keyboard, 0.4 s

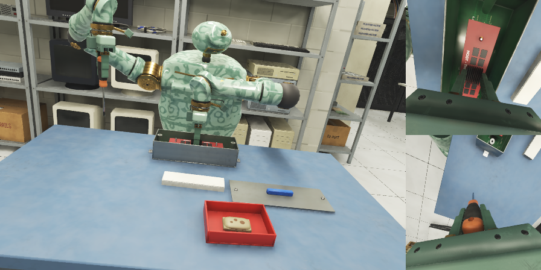R -313 189 947, 0 100 -1, 60 -1 -80, 31. L 23 398 950, 0 100 0, 0 0 -100, 31. Base. Camera 463, 4 36 93, 99 -12 0

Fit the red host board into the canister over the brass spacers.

R> x31 L> z19
